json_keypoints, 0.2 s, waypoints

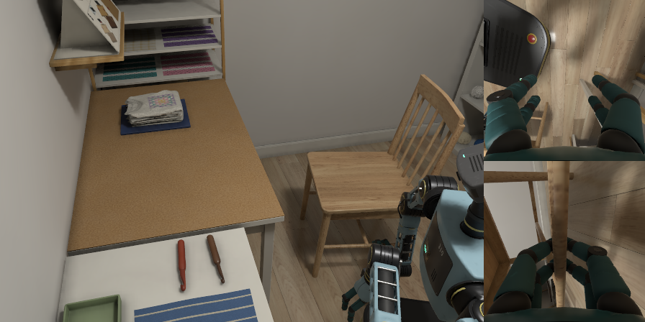R 113 -530 190, 25 -89 -38, -10 37 -92, 0, tips 18 -9 133, 19 -1 129, -19 -1 128, -19 -10 133. L 297 110 603, 5 1 -100, 91 41 6, 79, tips 19 48 131, 19 -48 131, -19 -47 131, -19 47 131. Base. Camera 526 828 1640, 13 -79 -60, -99 -17 0
{"right": {"points": [83.0, -423.6, 235.5, 114.1, -534.0, 199.0, 112.1, -526.7, 180.5], "thumb": [18.1, -9.5, 132.5], "index": [18.6, -0.9, 128.9], "middle": [-18.6, -0.7, 127.7], "ring": [-18.6, -10.1, 132.5]}, "left": {"points": [290.2, 108.0, 723.0, 341.9, 130.0, 605.9, 251.5, 89.3, 600.4], "thumb": [18.7, 47.9, 131.2], "index": [18.6, -47.6, 131.1], "middle": [-18.6, -47.3, 131.4], "ring": [-18.6, 47.5, 131.4]}, "base": [0.0, 0.0, 0.000]}

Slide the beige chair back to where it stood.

{"right": {"points": [76.1, -411.5, 232.7, 109.5, -521.3, 196.1, 107.2, -513.9, 177.4], "thumb": [18.3, 21.3, 114.0], "index": [18.6, -31.4, 104.5], "middle": [-18.6, -27.1, 104.9], "ring": [-18.6, 28.2, 104.4]}, "left": {"points": [290.9, 108.2, 722.5, 342.1, 129.9, 605.1, 251.2, 89.1, 600.2], "thumb": [18.7, 47.2, 131.1], "index": [18.6, -47.9, 131.1], "middle": [-18.6, -46.8, 131.3], "ring": [-18.6, 46.9, 131.4]}, "base": [-1.6, 4.3, 0.000]}
